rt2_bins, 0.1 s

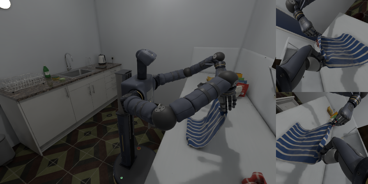R 571 -99 1167, 27 0 -96, 3 100 1, 0, tips 13 40 124, 20 45 124, 5 51 126, -12 47 122, -28 49 109. L 572 144 1193, 27 0 -96, -3 100 -1, 0, tips 15 -42 124, 22 -53 126, 3 -46 125, -12 -47 122, -28 -49 109. Base. Camera 417 -806 1525, -41 82 -41, 90 44 -1

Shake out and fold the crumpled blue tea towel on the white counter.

0 136 128 122 128 128 128 255 128 128 128 128 128 128 128 128 128 128 128 128 128 128 128 136 128 122 129 129 128 255 128 128 128 128 128 128 128 128 128 128 128 128 128 128 128 128 128 128
